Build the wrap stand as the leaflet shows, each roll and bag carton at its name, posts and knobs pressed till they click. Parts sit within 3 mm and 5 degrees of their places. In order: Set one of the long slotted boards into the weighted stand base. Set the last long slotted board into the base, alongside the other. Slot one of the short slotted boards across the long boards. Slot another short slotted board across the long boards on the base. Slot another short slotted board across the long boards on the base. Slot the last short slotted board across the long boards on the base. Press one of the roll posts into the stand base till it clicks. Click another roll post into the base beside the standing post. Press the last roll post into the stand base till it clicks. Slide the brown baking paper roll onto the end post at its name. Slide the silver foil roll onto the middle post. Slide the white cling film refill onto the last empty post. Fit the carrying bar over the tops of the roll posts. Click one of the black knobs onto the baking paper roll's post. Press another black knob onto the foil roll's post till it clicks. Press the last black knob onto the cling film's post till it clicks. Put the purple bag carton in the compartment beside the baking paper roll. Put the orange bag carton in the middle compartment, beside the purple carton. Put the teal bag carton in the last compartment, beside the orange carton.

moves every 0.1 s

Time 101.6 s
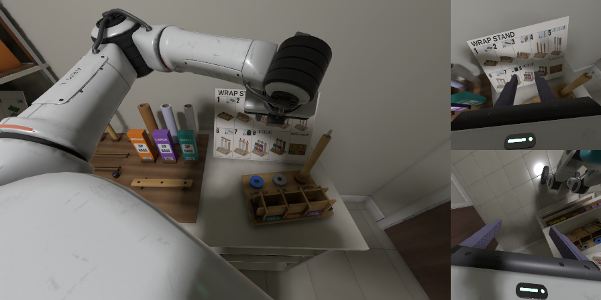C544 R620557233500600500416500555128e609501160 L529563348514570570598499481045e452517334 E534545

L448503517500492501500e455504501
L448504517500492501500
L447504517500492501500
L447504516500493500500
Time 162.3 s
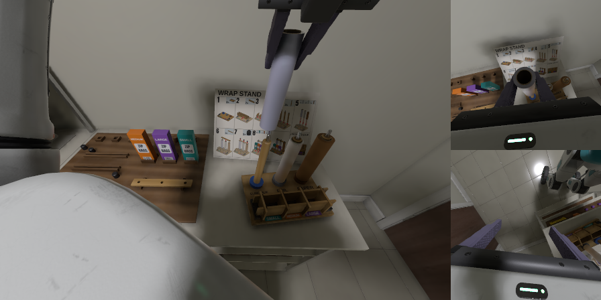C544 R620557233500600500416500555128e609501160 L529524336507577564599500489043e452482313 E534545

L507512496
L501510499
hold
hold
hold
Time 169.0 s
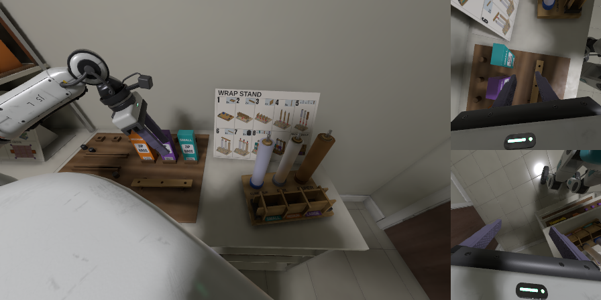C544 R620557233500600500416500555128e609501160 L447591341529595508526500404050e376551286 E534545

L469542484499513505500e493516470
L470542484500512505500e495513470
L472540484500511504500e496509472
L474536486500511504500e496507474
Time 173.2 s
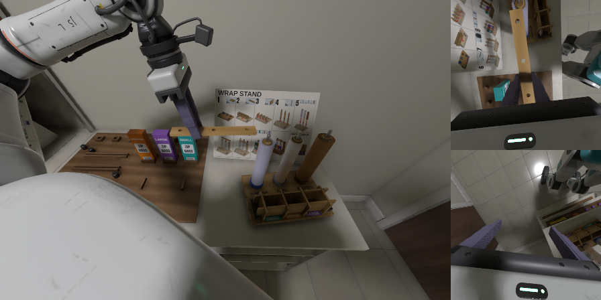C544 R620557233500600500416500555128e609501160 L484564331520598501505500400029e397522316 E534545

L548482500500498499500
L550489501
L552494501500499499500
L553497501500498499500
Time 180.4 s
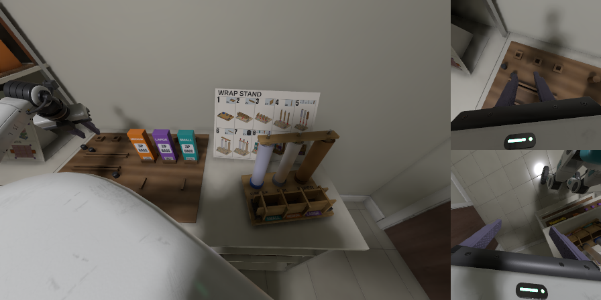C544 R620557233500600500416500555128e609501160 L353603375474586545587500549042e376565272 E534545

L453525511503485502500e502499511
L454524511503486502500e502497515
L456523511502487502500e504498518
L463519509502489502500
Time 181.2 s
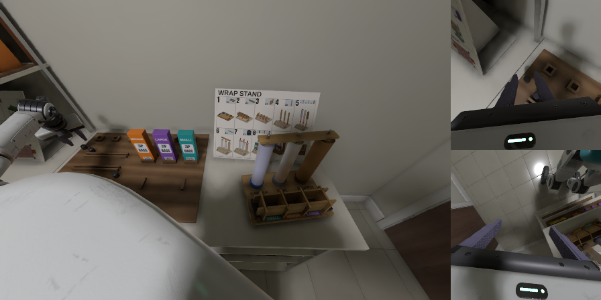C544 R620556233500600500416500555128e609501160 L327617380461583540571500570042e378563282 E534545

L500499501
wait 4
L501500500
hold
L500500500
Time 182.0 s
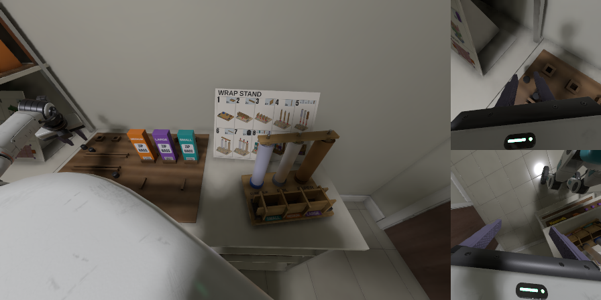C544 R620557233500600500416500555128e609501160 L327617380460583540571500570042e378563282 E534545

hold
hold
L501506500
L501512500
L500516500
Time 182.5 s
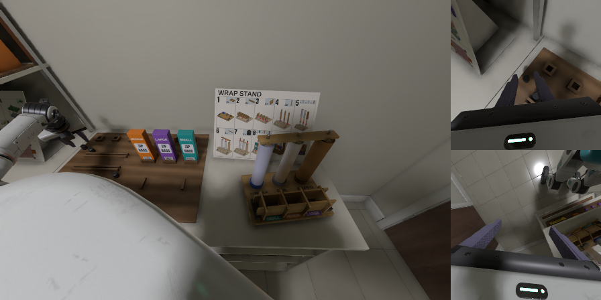C544 R620557233500600500416500555128e609501160 L327620380460583540571500570042e378563282 E534545

L500518501
L500516500
L500512500500500500460e503506501
L500507500500500500460
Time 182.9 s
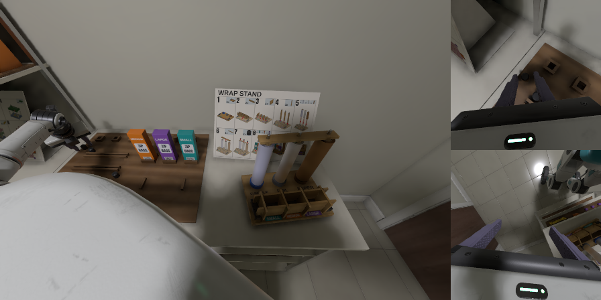C544 R620557233500600500416500555128e609501160 L327627380460583540571500570042e379565283 E534545

L500503500500500500460
hold
L500500500500500500475
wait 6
L499500499
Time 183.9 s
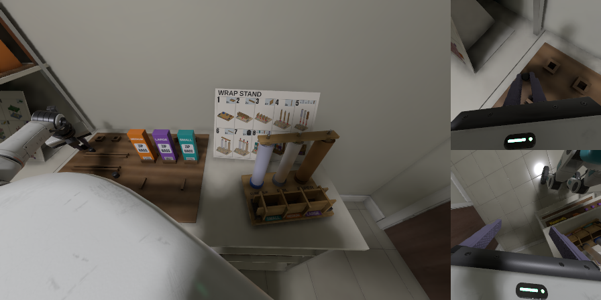C544 R620557233500600500416500555128e609501160 L327627380460583540571500570021e379565283 E534545

hold
hold
hold
L501491500
L502480500
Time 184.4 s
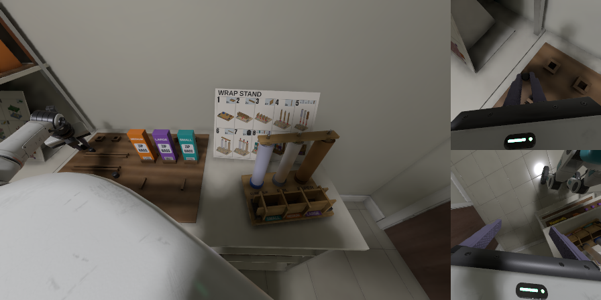C544 R620557233500600500416500555128e609501160 L327625380460583540571500570021e379565282 E534545

L505471500500501500500
L510468498499502500500e497496495
L524470496499504500500e498503489
L538473494500507500500
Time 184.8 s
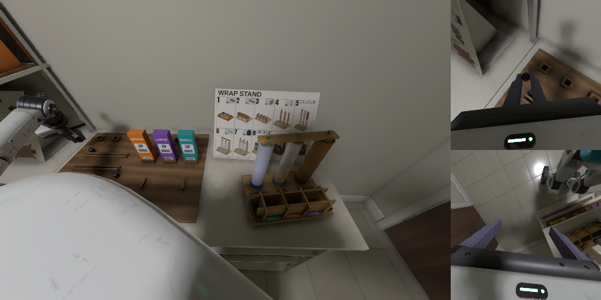C544 R620557233500600500416500555128e609501160 L333612379462583541574500568021e378563279 E534545

L546475492500509500500
L550476491500509500500e498503485
L551477491499509499500e499503489
L551477492499509499500e499501494
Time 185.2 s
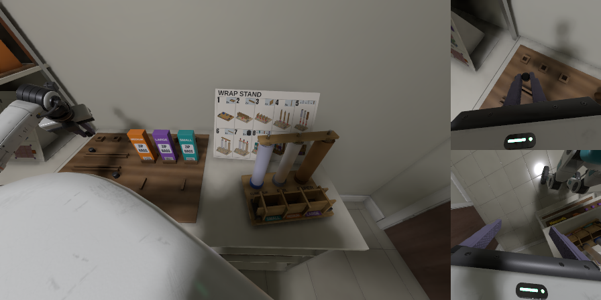C544 R620557233500600500416500555128e609501160 L354601375467582546582501557021e377565272 E534545

L551477492500510499500e499500497
L552477491500510499500e500499500
L551477491499509499500e500497504
L552477492499509499500e500495509
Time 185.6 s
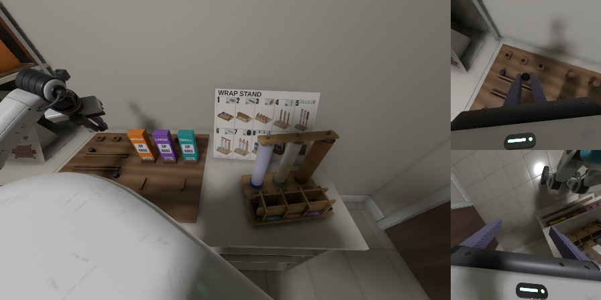C544 R620557233500600500416500555128e609501160 L376591372474583550589501546021e376565271 E534545

L552478492500510500500e500494511
L553479492500510500500e500493513
L554481491499510499500e501491517
L555484491499510499500e501490518
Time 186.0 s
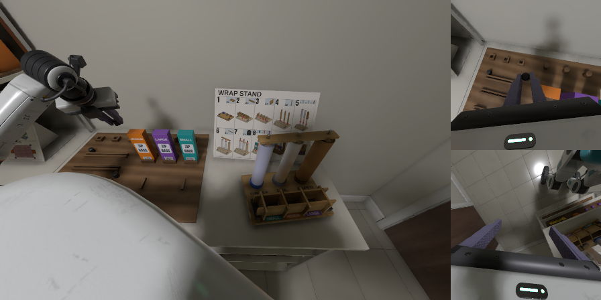C544 R620556233500600500416500555128e609501160 L396582369480582553594501534021e376562277 E534545

L555488491499511499500e502488519
L555490490500511499500e503486520
L556491490500510499500e504482524
L556492490500510500500e506478528
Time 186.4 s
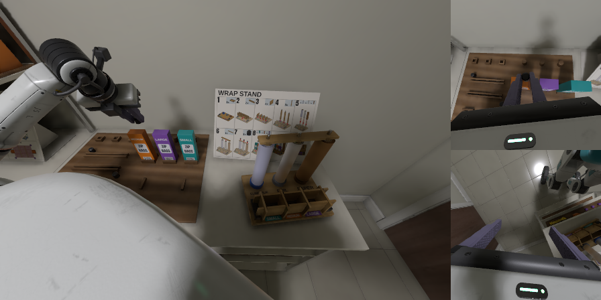C544 R620557233500600500416500555128e609501160 L423576364490582556598501517021e377555286 E534545

L556491490499511500500e508474530
L556491490499511499500
L556492490500511499500
L556492490500510499500
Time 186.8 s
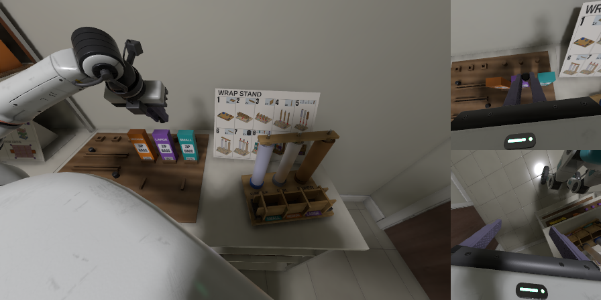C544 R620557233500600500416500555128e609501160 L448572360498583556600501502021e382542300 E534545

L556491490500510499500
L555491490499511499500
L555491489499511499500e530462526
L555491489500511499500e535461523
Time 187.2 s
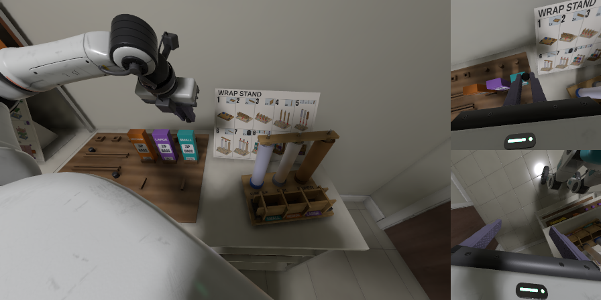C544 R620557233500600500416500555128e609501160 L472569356507583555599501486021e394525313 E534545

L556491490500511499500
L556491490500510499500
L555491489500510499500
L555491489500511499500e542475512
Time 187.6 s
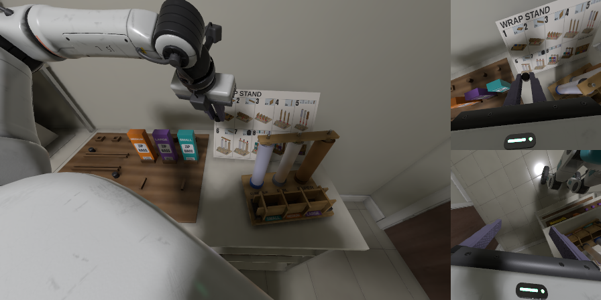C544 R620557233500600500416500555128e609501160 L497565351515583554596501471021e412510322 E534545

L555491489500511499500e542477509
L555490489500511499500e543481507
L555491489500511499500
L555492490500510499500
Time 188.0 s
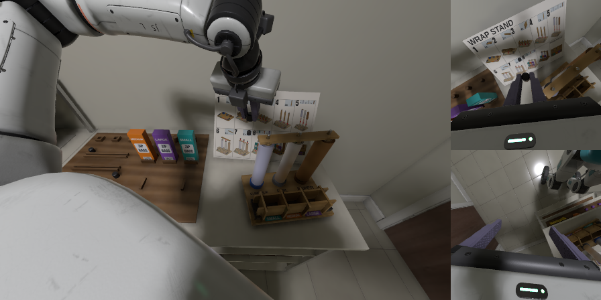C544 R620557233500600500416500555128e609501160 L521561347524583550590501456021e431502326 E534545

L555491489500510499500
L555491489501511499500
L555492489501511499500e541494497
L555493489500510500500e543495494
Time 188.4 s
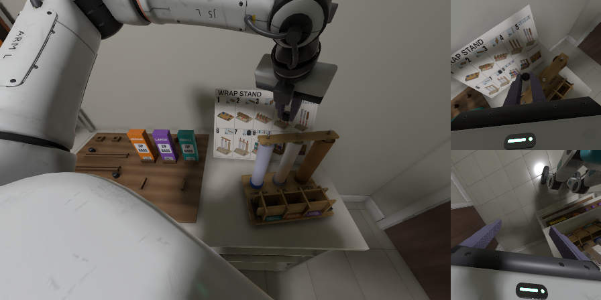C544 R620557233500600500416500555128e609501160 L546557342532583546582500443021e451498326 E534545

L555494489500510500500e543499494
L554495489501511499500e540503493
L546499491501509499500e534505493
L536503493500507499500e527507495
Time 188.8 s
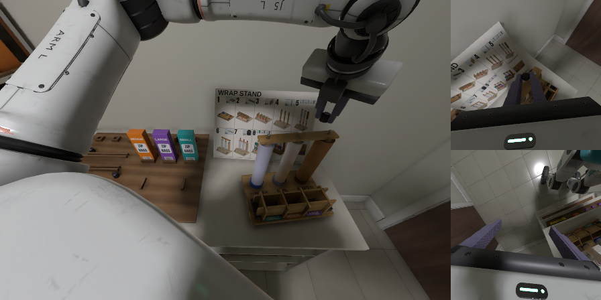C544 R620557233500600500416500555128e609501160 L568556338537583541573501432021e469499323 E534545

L522509496e515506498
L508513499500502499500
L501510500
hold
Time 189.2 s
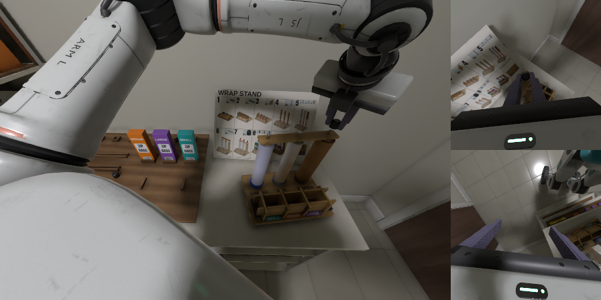C544 R620557233500600500416500555128e609501160 L574560336540583539570500428021e474501323 E534545

hold
hold
L500502501
L500505501
L500508501
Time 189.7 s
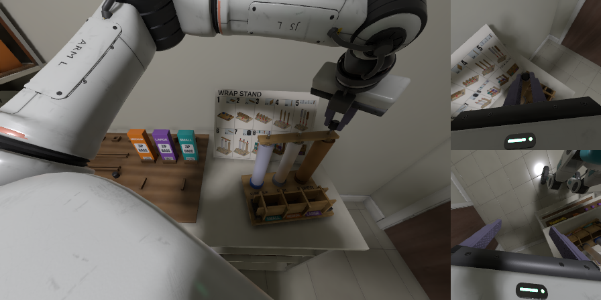C544 R620557233500600500416500555128e609501160 L574561337540583539570500429021e474502323 E534545

L500509500
L500510500
L500511500
L500512500
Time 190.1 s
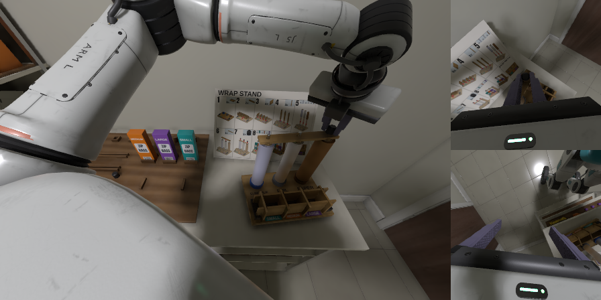C544 R620557233500600500416500555128e609501160 L574566337540583539570500429021e474504324 E534545

L500512500
L500516501
L500519501
L500519501
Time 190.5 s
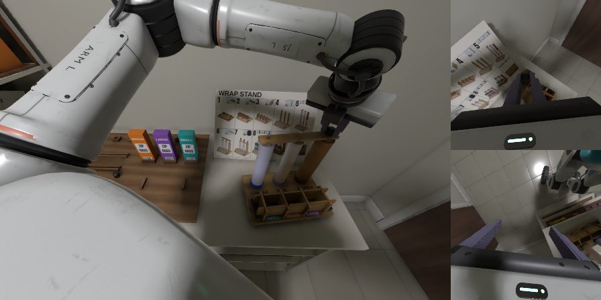C544 R620557233500600500416500555128e610501160 L575566337542581541570500429021e474504325 E534545

hold
hold
L500514501
L500509501
L500505500
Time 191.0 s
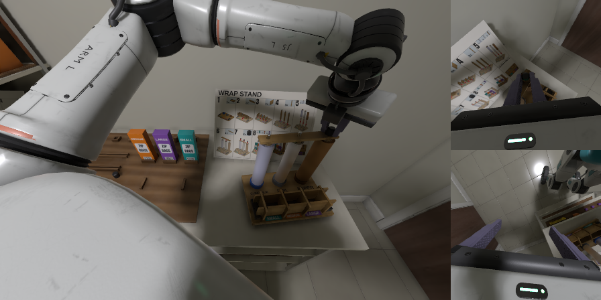C544 R620557233500600500416500555128e609501160 L575566337541582540570500429021e474504325 E534545

L500500500
L500498500
L500497500
L500496500
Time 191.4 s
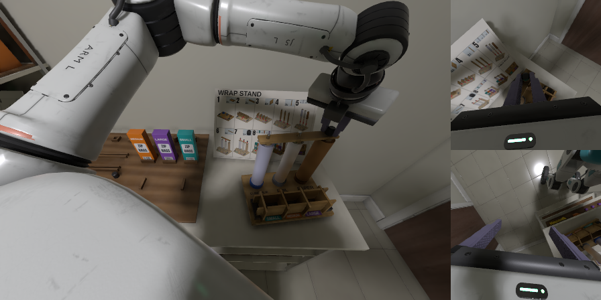C544 R620556233500600500416500555128e609501160 L574566337540583539570500429021e474504324 E534545

hold
hold
L500496500501499500517
hold
hold
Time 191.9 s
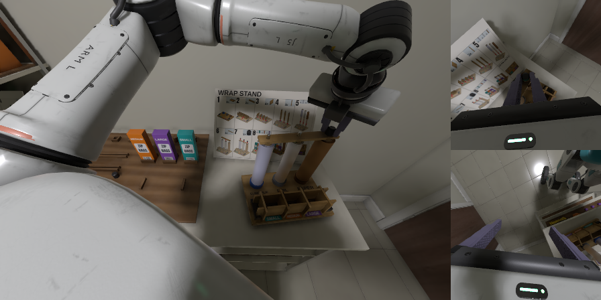C544 R620556233500600500416500555128e609501160 L575565337540583540570500429031e474504324 E534545

hold
hold
hold
L499497500
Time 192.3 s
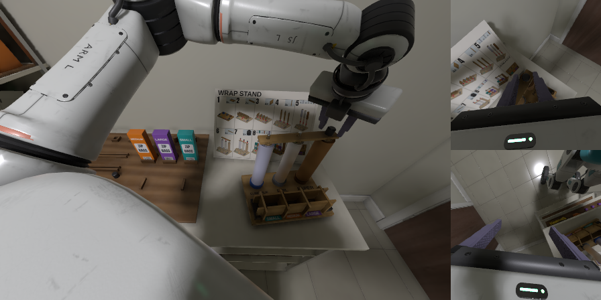C544 R620557233500600500416500555128e609501160 L574565337539583540571500429038e474504324 E534545

L499490500499501500500
L495483501
L486480503500499500500
L473484505500497501504
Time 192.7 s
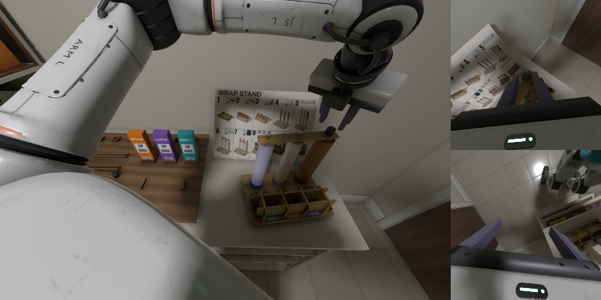C544 R620557233500600500416500555128e609501160 L571558337540583539570500429038e471501324 E534545

L459492508499496501500
L450500509499495501500e456495507
L446502510499495501500
L446503509499495501500
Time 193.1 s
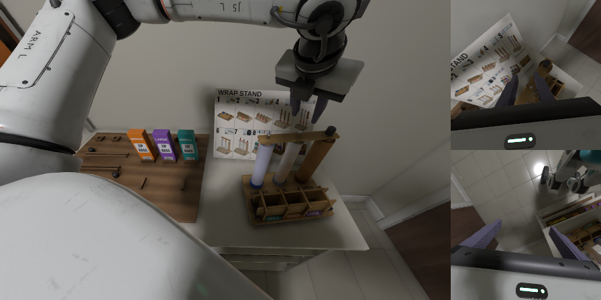C544 R620556233500600500416500555128e609501160 L551556341536584541575500434042e453499327 E534545

L445503510499494502500
L445504510499494502500
L446505510498494501500e452509497
L446506510498495501500e452511494
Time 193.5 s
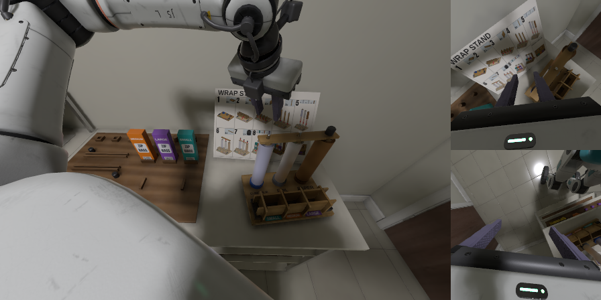C544 R620556233500600500416500555128e609501160 L527558345532585543580499441042e431503327 E534545

L446508510499495502500
L446509510499494502500
L446510510499494502500
L447510510499495501500
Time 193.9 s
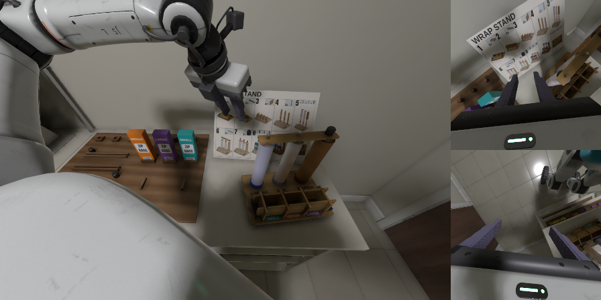C544 R620557233500600500416500555128e609501160 L503562349527586544585500447042e410512322 E534545

L447510510499495501500
L447510510499494502500
L447509509499494502500
L447509509499495501500
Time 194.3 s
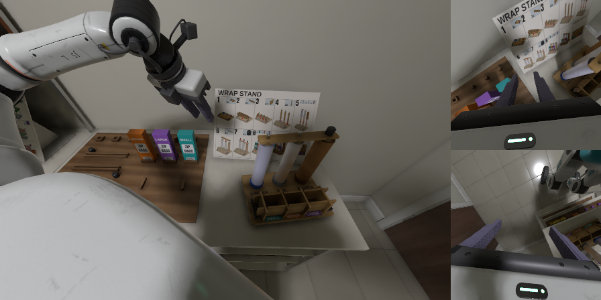C544 R620557233500600500416500555128e609501160 L480566352523587544589500454042e392527312 E534545

L446510510499495501500
L446510510499494501500
L447509510499494501500e481535470
L447509509499494501500
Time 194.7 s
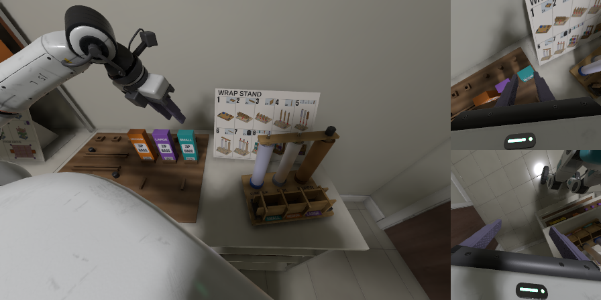C544 R620557233500600500416500555128e609501160 L459570356520587545592500460042e381543298 E534545

L447510509498495501500
L447510510498495502500e491525473
L447510510499494502500e495523476
L447509510499494501500e496520478
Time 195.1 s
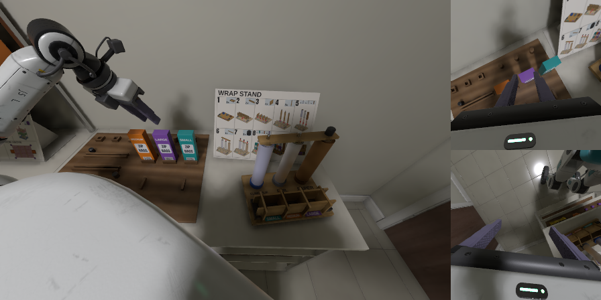C544 R620557233500600500416500555128e609501160 L433575360515588544595500468042e377555286 E534545

L447509509499494501500e497516480
L447509510499494501500e498513483
L447510510499495501500e498509485
L447512509499495501500e499507487
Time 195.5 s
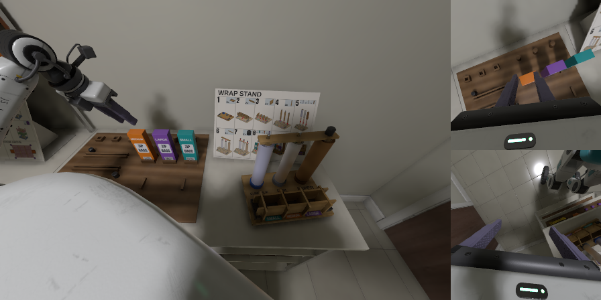C544 R620557233500600500416500555128e609501160 L409579364512589543597499476042e376561278 E534545

L448514509500494501500e499506488
L450518509500494501500e499504490
L452523509499495501500e500505492
L453526509499495501500e500504494
